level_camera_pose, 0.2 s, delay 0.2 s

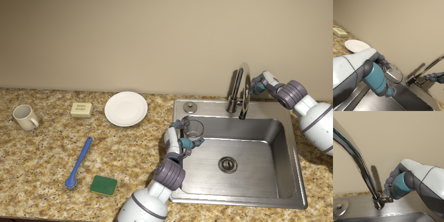R 343 1066 867, -54 82 22, 37 0 93, 0, tips 22 47 152, 30 61 153, 6 69 154. L 86 1064 654, 69 48 54, 62 0 -79, 69, tips 21 -11 153, 30 -101 155, 6 -100 155. Camera 1202, -1 81 58, 100 1 0
R586766467446582522537500593000t500500500i500500500m500500500 L522766413569548554562500421069t500500500i500500500m500500500

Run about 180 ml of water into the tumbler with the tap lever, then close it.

R586766467446582521537500593000t501512496i499493497m501493497 L547765416574547548554500416054t502473497i500518498m500510498
